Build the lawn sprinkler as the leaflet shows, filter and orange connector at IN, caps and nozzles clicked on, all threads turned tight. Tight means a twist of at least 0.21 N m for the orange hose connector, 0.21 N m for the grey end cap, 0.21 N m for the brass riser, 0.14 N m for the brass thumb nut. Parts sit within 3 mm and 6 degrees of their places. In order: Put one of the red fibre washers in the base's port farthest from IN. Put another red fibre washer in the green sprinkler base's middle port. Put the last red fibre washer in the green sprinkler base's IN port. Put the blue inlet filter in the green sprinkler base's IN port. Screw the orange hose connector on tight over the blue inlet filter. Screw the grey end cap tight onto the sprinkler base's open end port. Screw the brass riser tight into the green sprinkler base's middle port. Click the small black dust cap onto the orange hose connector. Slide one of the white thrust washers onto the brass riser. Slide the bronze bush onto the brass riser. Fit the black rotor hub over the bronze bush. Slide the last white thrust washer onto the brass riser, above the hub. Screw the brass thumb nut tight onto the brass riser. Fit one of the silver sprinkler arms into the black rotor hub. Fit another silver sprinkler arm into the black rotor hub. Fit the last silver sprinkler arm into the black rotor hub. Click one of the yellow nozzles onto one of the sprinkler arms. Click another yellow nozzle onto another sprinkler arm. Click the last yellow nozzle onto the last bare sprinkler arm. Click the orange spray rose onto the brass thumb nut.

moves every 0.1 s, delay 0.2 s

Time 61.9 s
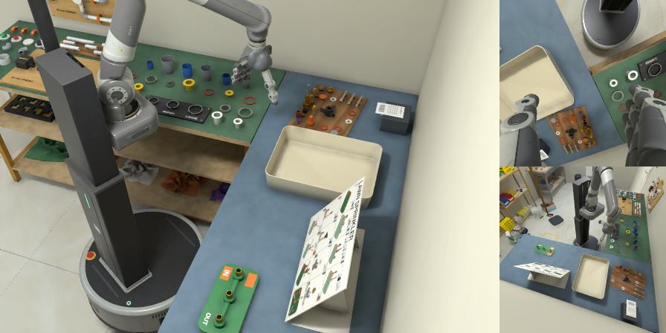C545 R509778626500600500434500575152t500408676i530590678m500590678r470590678e421667612

hold
B500500497
B500500488
B500500475
R500500499 B500500463
B500500454
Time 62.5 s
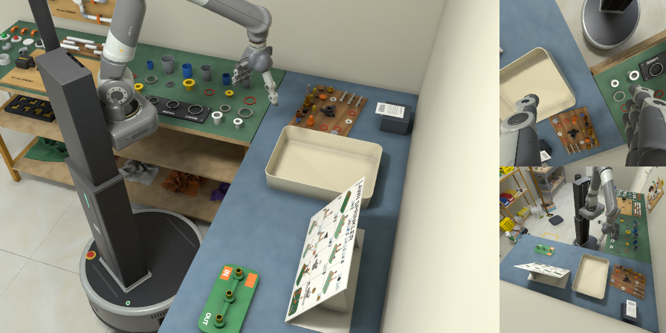C545 R510778623500600500435500576152t500408676i530590678m500590678r470590678e421667611

R500500499 B500500445
R500500499 B500500437
B500500431
R500500499 B500500427
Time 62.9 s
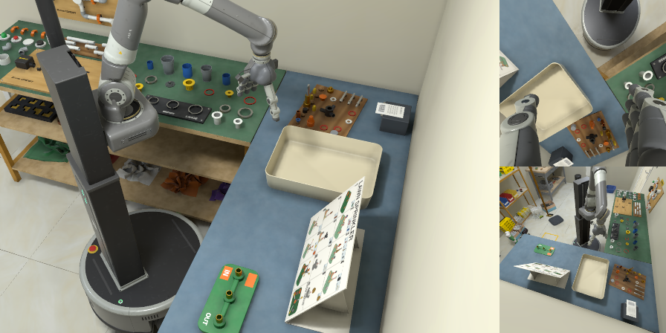C545 R513778603500600500448500585152t500408676i530590678m500590678r470590678e423667605

B500500424
B500500424
B500500426
B500500430
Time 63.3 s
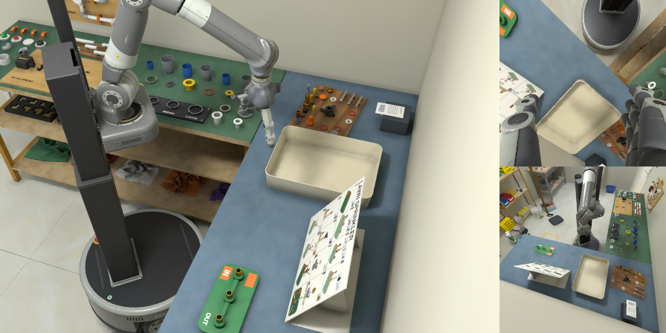C545 R511778571500600500468500595152t500408676i530590678m500590678r470590678e424667595

B500500435
B500500442
B500500451
B500500462
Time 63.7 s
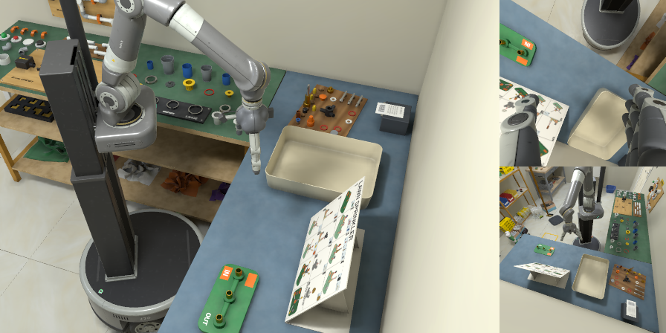C545 R503778544500600500489500599152t500408676i530590678m500590678r470590678e423667584

B500500473
R501500501 B500500484
R501500502 B502500495
B512500500
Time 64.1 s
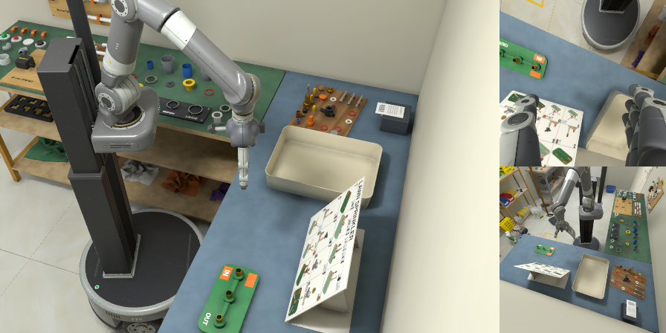C545 R497778530500600500499500600152t500408676i530590678m500590678r470590678e422667579

B527500501
B541500500
B550500500
R501500500 B555500500
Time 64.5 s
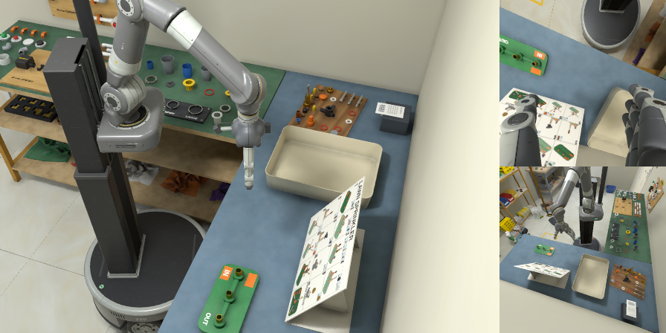C545 R505777530501600500500500600152t500408676i530590678m500590678r470590678e427666578

B554500500
B549500500
B539500500
B525500500
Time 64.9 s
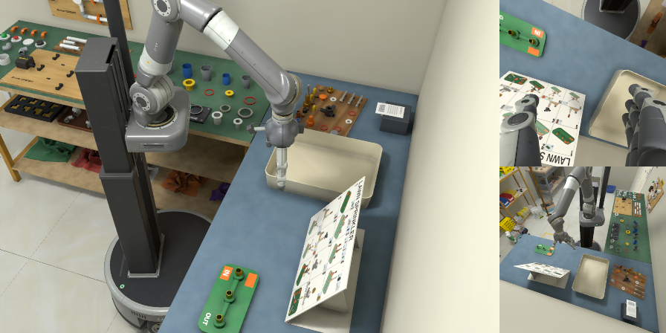C545 R529778530500600500500500600152t500408676i530590678m500590678r470590678e450666578

B510500500
hold
hold
hold
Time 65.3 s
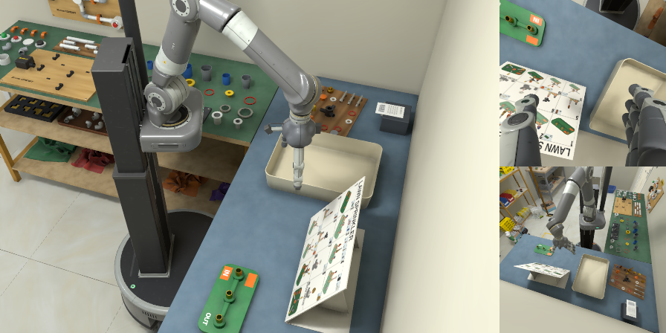C545 R538778530500600500500500600152t500408676i530590678m500590678r470590678e462667578

hold
hold
hold
Ri500502499r500502499
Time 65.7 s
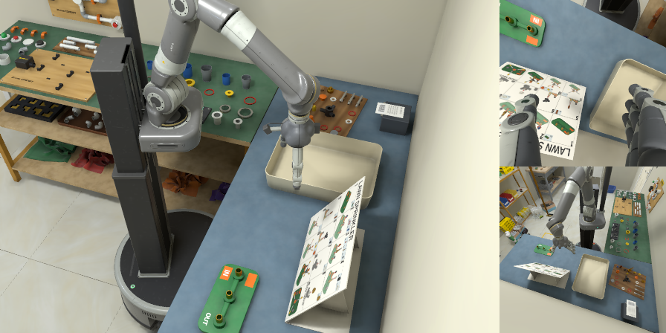C545 R538778530500600500500500600152t500408676i530590678m500590678r470590678e462667578

Ri500511495r500511495
Ri500517491r500517491
Ri500523487r500523487
Ri500521487r500521487
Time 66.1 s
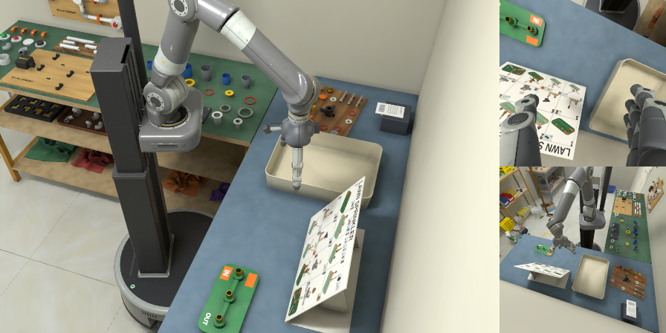C545 R538778530500600500500500600152t500408676i530596676m500590678r470596676e462667578

Ri500519487r500519487
Ri500512491r500512491
hold
hold
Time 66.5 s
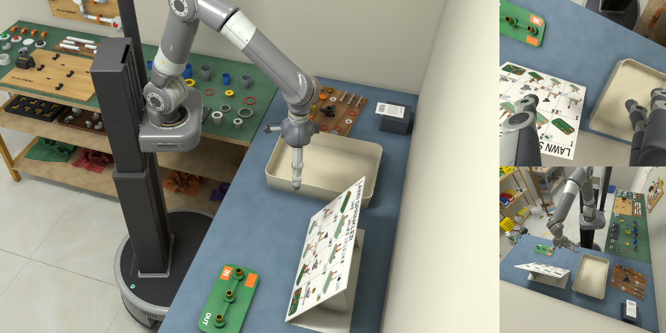C545 R538778530500600500500500600152t500407676i530621661m500590678r470621661e462667578

R503499511t500509500m500492500
R508498524t500512500m500488500
R513498540t500511500m500489500
R517499553t500509499m500490499
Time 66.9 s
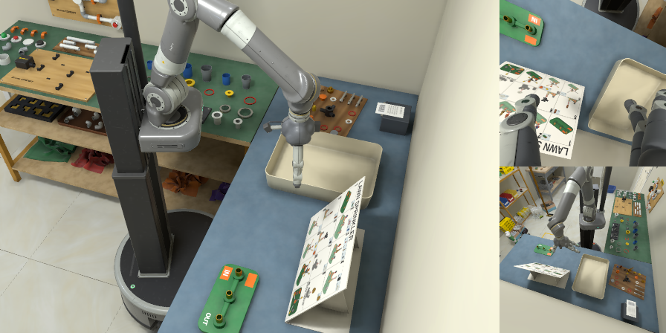C545 R539777535500600500500500600145t500414677i530624658m500583679r470624658e462666580

R520501559t500508499m500489499
R520503560t500507500m500489500
R520505561t500507500m500488500
R520506561t500507500m500488500
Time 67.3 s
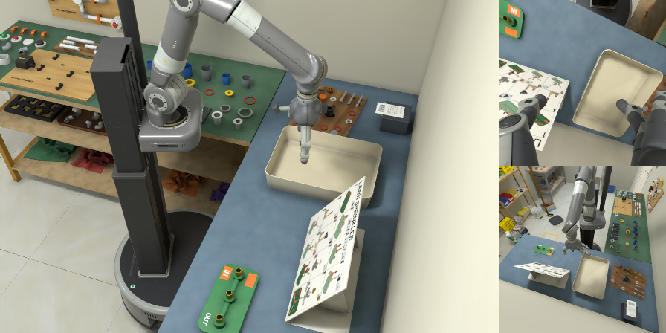C545 R547777557500600500500500600124t500423676i530624658m500571678r470624658e462666584

R520507561t500507500m500488500
R520507560501501500500t500508500m500488500
R520507560501504500500t500508499m500488500
R519508560500506499500t500509500m500488496
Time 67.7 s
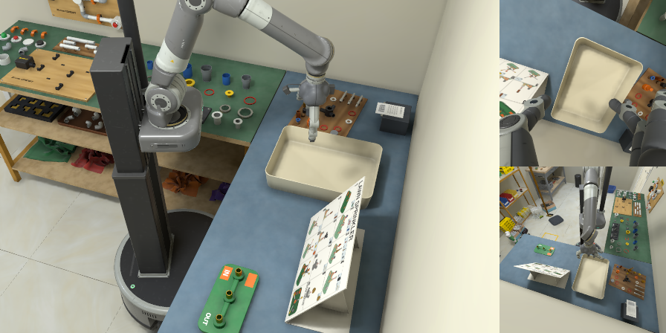C545 R556780584500600499500501600103t500431676i530624658m500557678r470624658e467667589

R519510560500507499500t500509499m500488490
R520510561501509499500t500510500m500487484
R520510560501509500500t500510500m500488486
R520511559501509500500t500510500m500489491
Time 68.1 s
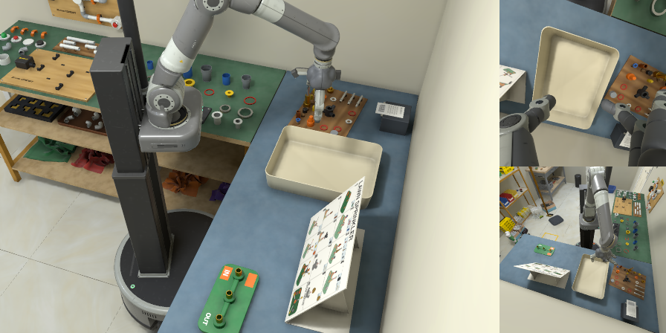C545 R565784611500600499511501599078t500440676i530624658m500541672r470624658e476671596

R520512559501509499500t500512494m500491497
R519513559500509499500t500512489m500497499
R519513559500509499500t500512485m500496500
R520514559501509499500t500513486m500498500
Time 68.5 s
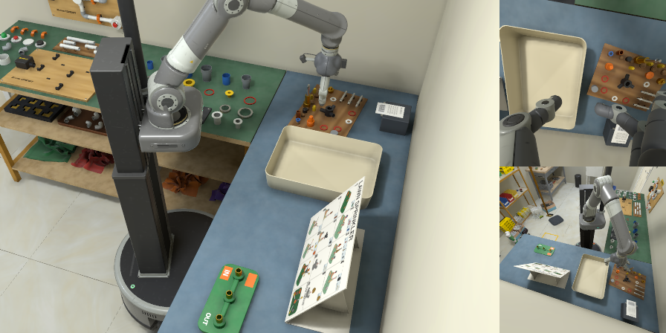C545 R574789637499600500525500597052t500453674i530624658m500528660r470624658e488679606

R520516559501509499500t500510491
R520517558501509499500t500508496
R519518557501509499500t500505499
R518518553501508499500t500495504i500500499m500495498r500500499
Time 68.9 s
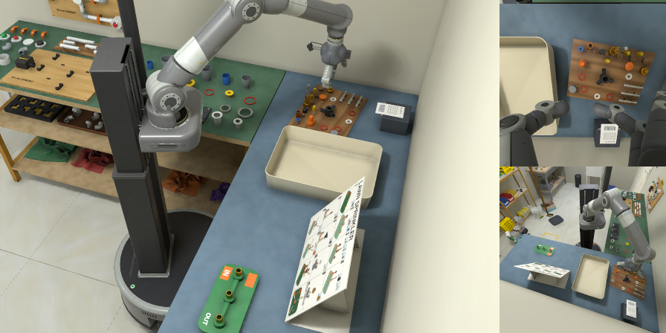C545 R583796663499600499539501592035t500467658i530624658m500526660r470624658e499691620

R514514540500506499500t500502501i500501499m500500499r500501499
R510510525500504499500i500502498m500501500r500502498
R505504511501502499500i500503497r500503497
R502500502i500504496r500504496
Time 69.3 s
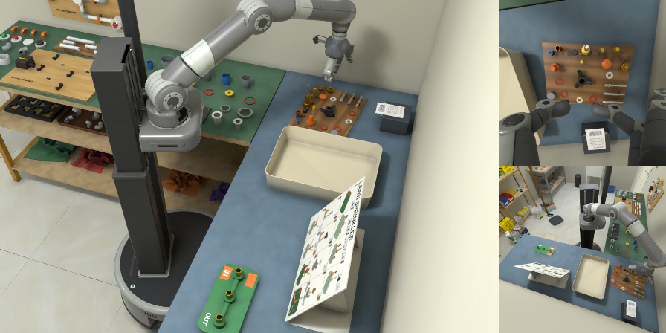C545 R590803684499600499549501587033t500468659i530621660m500524659r470621660e507710634

hold
R500500500
Ri500503497r500503497
R496500497500496500500t500503499i500502498m500496499r500502498
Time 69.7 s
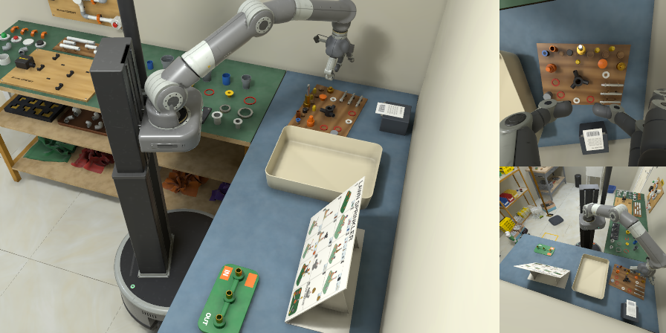C545 R590803686500600500550500587032t500471658i530621660m500526660r470621660e508713636

R490501493501491500500t500502500i500504497m500498500r500504497
R481511488502484499500t500503498i500503497m500494498r500503497
R473522484502476498500t500499500i500504496m500500501r500504496
R465532482501470498500t500501500
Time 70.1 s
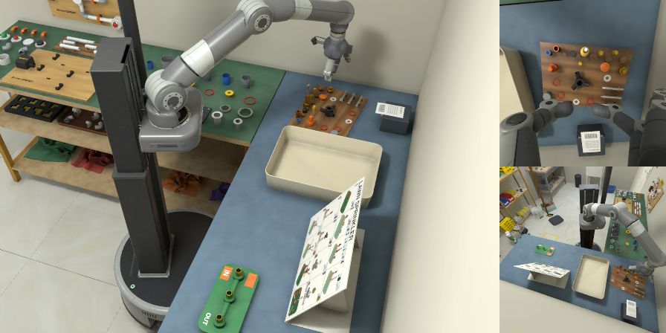C545 R587804684500600501541499591028t500473658i530622660m500524660r470622660e507710634

R462538480501466498500t500500501
R461543479502463498500
R461545478502462498500m500501500
R463546480501463497500
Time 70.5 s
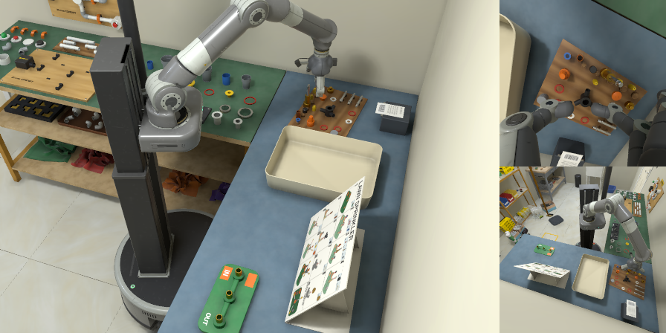C545 R572820676503600504494496600027t500473658i530624657m500524660r470624657e503698625

R467545483501465497500
R476536487501473498500
R487524493501484498500
R495512497501492499500
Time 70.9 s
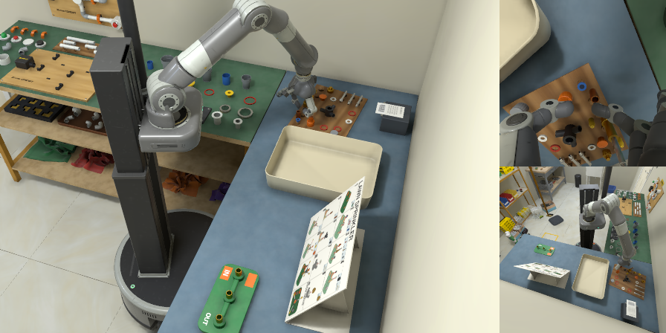C545 R557839668504600507442496581028t500473658i530624657m500524660r470624657e505697618

R499504499500497500500
R500500499
hold
hold
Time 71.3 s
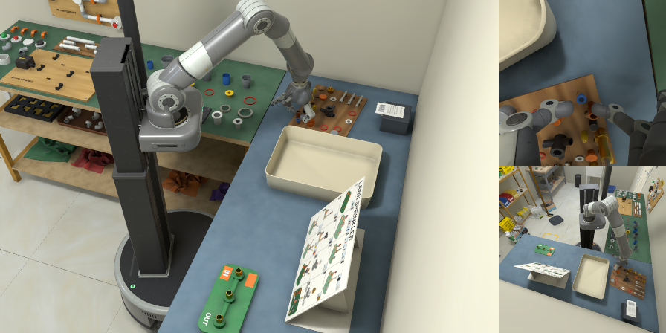C545 R555844667504600509433497574028t500473658i530624657m500524660r470624657e507699616

R500506500e501503505
R500516499
R500521500
R500519500
R500512499
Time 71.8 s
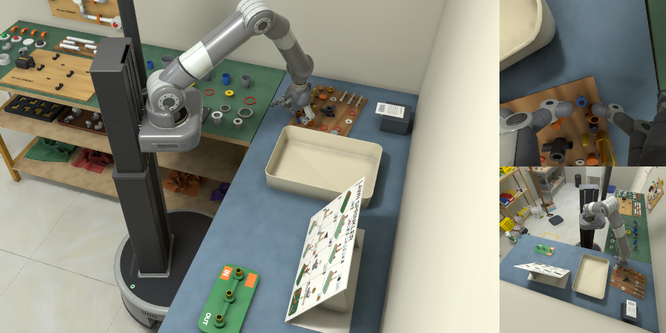C545 R554847667504600508433497574028t500473658i530624657m500524660r470624657e508701618

hold
hold
Rt500505500m500495500
hold
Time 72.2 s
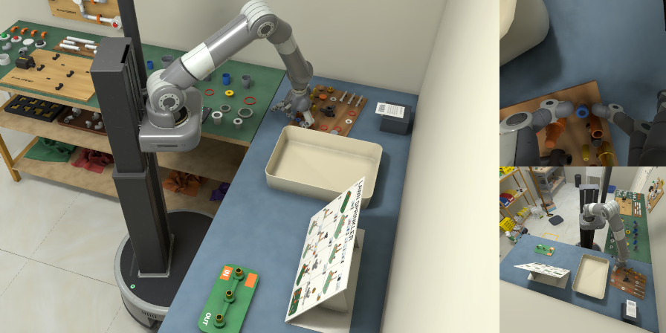C545 R555853667504600508433497574028t500473658i530624657m500524660r470624657e510705619

R500500500t500505500m500495500
Rt500504500m500495500
Rt500498500m500495500
Rm500495500
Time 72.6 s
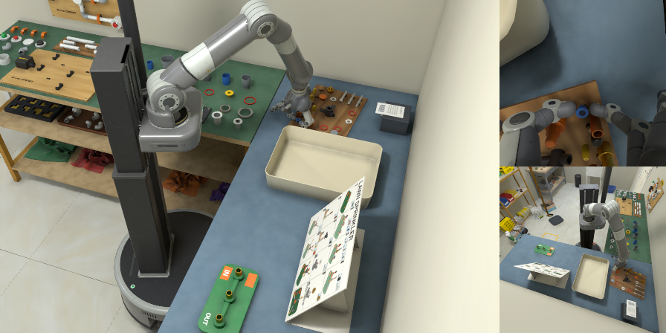C545 R555853667504600508433497574019t500477658i530624657m500520660r470624657e510705619

Rt500501498i500499501m500496497r500499501
Rt500508496i500495505m500489494r500495505
Rt500513494i500493506m500482489r500493506
Rt500512494i500493506m500482489r500493506
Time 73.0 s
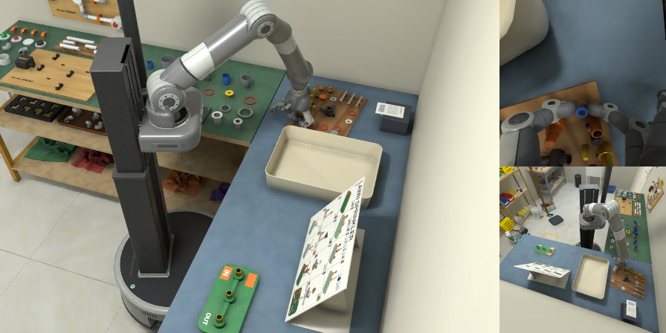C545 R554853667504600508433497574017t500476658i530624657m500517661r470624657e510705619

Rt500512494i500492506m500481489r500492506
R498501498t500513494i500492506r500492506
R496501497500499500500i500492506r500492506
R493501494500498501500i500492505r500492505
